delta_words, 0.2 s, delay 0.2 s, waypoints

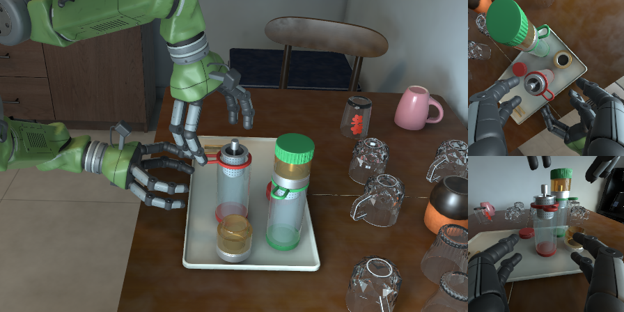R -68 567 761, 98 17 -9, -10 0 -100, 86, tips 18 -51 147, 18 51 147, -18 51 147, -18 -51 147. L -6 447 721, 30 95 3, -68 23 -70, 90, tips 19 56 147, 18 -51 147, -18 -51 147, -18 50 147. Base. Camera 656, 2 56 83, 100 -4 0

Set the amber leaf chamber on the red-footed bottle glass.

R up 1 away 1 tipaway 0 open 1t500499500i500500500m500500500r500500500 L left 14 down 20 near 33 tipaway 18 cw 34 tipleft 5 close 20t500487500i500510500m500510500r500491500 B500500500
